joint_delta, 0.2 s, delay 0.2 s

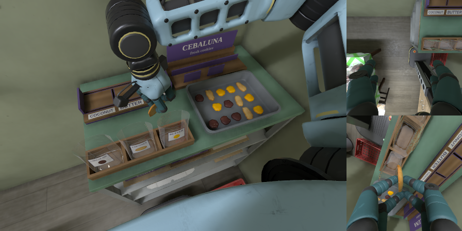R joints 115 29 -101 117 102 -89 56, 386 -76 1068, 13 -15 -98, 87 49 4, 6, tips 19 -18 130, 19 4 129, -19 5 131, -19 -6 130. L joints 154 75 -115 117 122 -115 136, 329 320 1220, 0 0 -100, 0 -100 0, 112, tips 19 66 131, 19 -66 131, -19 -66 131, -19 66 131. Torso joints 730. Base. Head -20 57. Camera 118 -22 1416, 51 -19 -84, -34 -94 0

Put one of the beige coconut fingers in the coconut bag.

R496356502397566467727495t500506498i500492496m500488494r500511495 L500500500500500500500500
